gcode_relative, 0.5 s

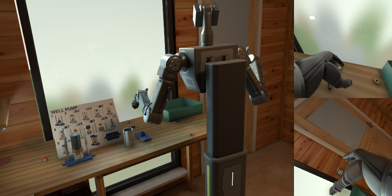R 400 -434 471, 75 65 12, 66 -74 -16, 81, tips 13 -10 103, 18 89 104, 3 90 105, -11 90 102, -24 88 86. L 561 254 155, 43 -48 -76, -74 -67 0, 28, tips 13 -11 105, 13 -67 105, 5 -36 63, -8 -34 56, -18 -33 50. Base. Camera -1014 732 656, 91 -31 -26, -34 -94 -8

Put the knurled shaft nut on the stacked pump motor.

T1 G91 G1 X-0.1 Y-0.4 Z-0.1
T2 G91 G1 X57.0 Y-69.0 Z-72.2 A0.9 B0.6 C-6.9 S27.2
